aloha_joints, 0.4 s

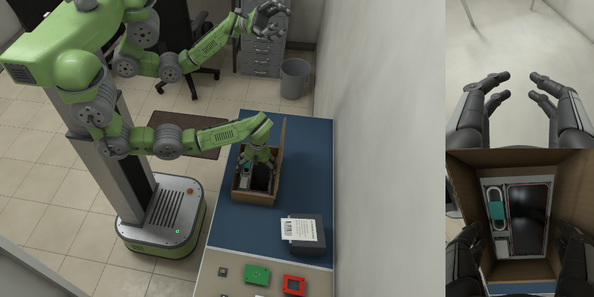R joints -16 2 64 39 48 -132 64, 544 -64 59, 1 0 -100, 100 0 1, 123, tips 18 -70 146, 18 69 147, -18 69 147, -18 -70 147. L joints 18 -36 96 69 109 -55 -3, 568 160 557, 70 -55 46, -17 -75 -64, 32, tips 19 24 147, 18 -24 147, -18 -24 147, -18 24 147. Torso joints 685. Base. Camera 607 -770 1091, -16 60 -79, 98 21 -5
[0.310, -0.633, 1.677, 1.196, 1.896, -0.966, -0.049, 0.25, 0.019, 0.024, 0.147, 0.018, -0.024, 0.147, -0.018, -0.024, 0.147, -0.018, 0.024, 0.147, -0.284, 0.041, 1.112, 0.677, 0.834, -2.300, 1.119, 0.97, 0.018, -0.070, 0.146, 0.018, 0.069, 0.147, -0.018, 0.069, 0.147, -0.018, -0.070, 0.147, 0.685, 0.000, 0.000, 0.000]

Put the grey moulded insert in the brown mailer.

[0.403, -0.573, 1.689, 1.177, 1.746, -1.398, 0.579, 0.25, 0.019, 0.024, 0.147, 0.018, -0.024, 0.147, -0.018, -0.024, 0.147, -0.018, 0.024, 0.147, -0.284, 0.045, 1.110, 0.673, 0.835, -2.300, 1.120, 1.00, 0.019, -0.071, 0.146, 0.018, 0.073, 0.146, -0.018, 0.071, 0.147, -0.018, -0.071, 0.146, 0.685, 0.000, 0.000, 0.000]
